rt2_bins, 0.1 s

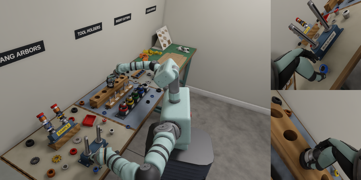R 628 -474 103, 0 0 -100, 100 -9 0, 32, tips 14 16 104, 19 61 105, 3 60 105. L 437 330 71, 0 0 -100, -91 42 0, 43, tips 13 -11 105, 20 -67 105, 5 -67 105. Base. Camera 137 920 1002, 15 -82 -55, -97 -22 6

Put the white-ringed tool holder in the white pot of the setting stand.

0 127 128 131 128 128 128 201 128 128 128 128 128 128 128 128 128 128 128 128 128 128 128 118 128 128 128 128 128 128 128 128 128 128 128 128
